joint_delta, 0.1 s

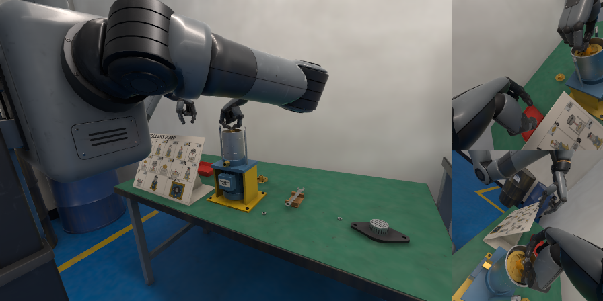R joints 66 40 -52 93 95 -71 -32, 576 16 307, 1 -1 -100, -1 100 -1, 0, tips 17 34 108, 25 58 109, 6 45 64, -14 42 56. L joints 25 18 3 122 25 -107 3, 554 254 339, 1 1 -100, -97 26 0, 12, tips 17 -27 124, 25 -66 125, 6 -44 75, -13 -40 66. Torso joints 683. Base. Camera -95 -498 456, 74 61 -27, 62 -78 -8

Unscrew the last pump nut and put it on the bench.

R509487505475521478463499t502510496i499491495m500500500r500500500 L500500501499501500499499t500500499i500500500m500499499r500500500 B500500500
